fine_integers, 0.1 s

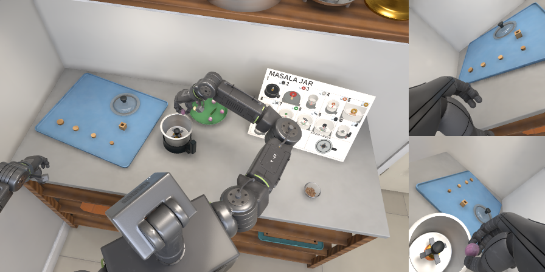R 539 -284 175, 0 -1 -100, 77 64 0, 11, tips 13 26 104, 20 52 105, 5 47 105, -8 34 48, -18 34 44. L 544 253 140, 0 0 -100, -94 33 1, 44, tips 13 -11 105, 20 -68 105, 5 -68 105, -8 -34 55, -18 -33 50. Base. Camera -97 34 1082, 46 -31 -83, -50 -87 5
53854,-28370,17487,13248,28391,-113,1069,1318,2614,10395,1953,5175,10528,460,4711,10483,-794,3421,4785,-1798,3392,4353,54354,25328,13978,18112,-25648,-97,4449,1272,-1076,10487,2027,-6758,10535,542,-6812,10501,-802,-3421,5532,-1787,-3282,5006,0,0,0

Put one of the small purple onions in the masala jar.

51520,-23456,18319,13240,28482,-48,0,1407,3617,10094,1870,4643,10367,529,4350,10260,-845,3474,4725,-1798,3489,4256,54351,25351,13978,18116,-25653,-96,4470,1256,-1081,10489,2023,-6738,10532,539,-6817,10497,-801,-3413,5460,-1735,-3268,4955,-1,-4,1
